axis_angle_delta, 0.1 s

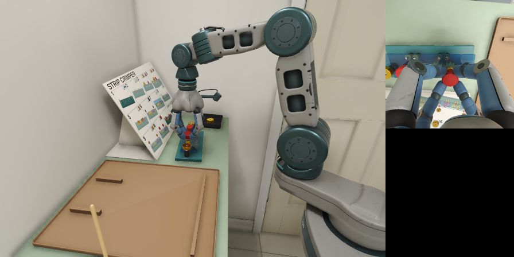R 530 -226 882, 0 0 -100, 62 79 0, 26, tips 0 -22 156, 23 0 156, 0 23 156, -22 0 156. Base. Camera 377 440 1232, 18 -88 -44, -98 -20 0

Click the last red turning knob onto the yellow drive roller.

position: 0.0 0.0 -1.2; rotation: -0.55 -0.82 -0.16 0.1; gripper: 1.1; thumb: 0.0 1.8 -0.9; index: -2.7 0.1 -1.5; middle: 0.0 -2.8 -1.6; ring: 2.6 0.1 -1.4
base: 0.0 0.0 0.0
